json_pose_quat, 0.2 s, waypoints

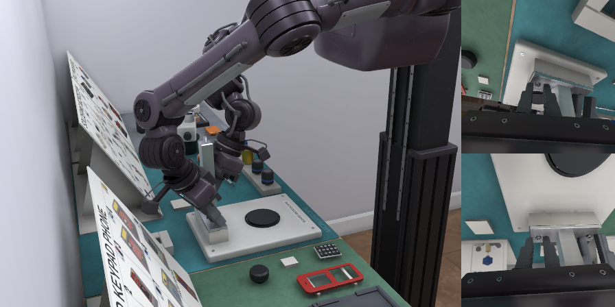R 452 8 72, 50 5 -87, -9 100 0, 16. L 450 93 71, -48 -14 -86, 28 -96 -1, 16. Base. Camera 686 957 595, -28 -88 -39, -95 32 -4
{"right": {"position": [0.452, 0.008, 0.072], "rotation": [0.258, -0.042, 0.965, 0.012], "gripper": 0.016}, "left": {"position": [0.450, 0.093, 0.071], "rotation": [0.034, 0.955, 0.139, -0.258], "gripper": 0.016}, "base": [0.000, 0.000, 0.000]}

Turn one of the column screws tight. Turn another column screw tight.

{"right": {"position": [0.452, 0.009, 0.072], "rotation": [0.256, -0.117, 0.959, 0.033]}, "left": {"position": [0.449, 0.093, 0.072], "rotation": [0.054, 0.941, 0.214, -0.255]}, "base": [0.000, 0.000, 0.001]}
